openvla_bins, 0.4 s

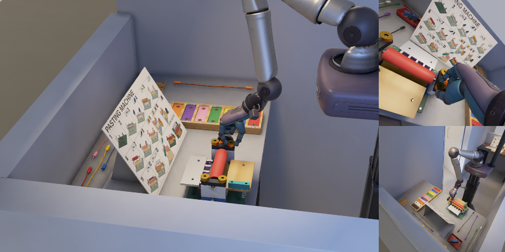R 138 53 1804, 3 84 54, -96 -12 24, 8, tips 15 30 124, 16 64 125, 6 43 70, -10 41 62, -21 40 55. Base. Camera 1156, -3 -84 -54

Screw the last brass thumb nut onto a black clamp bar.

128 128 128 130 199 174 0 129 128 128 128 128 128 128 128 125 128 128 125 128 128 126 128 128 128
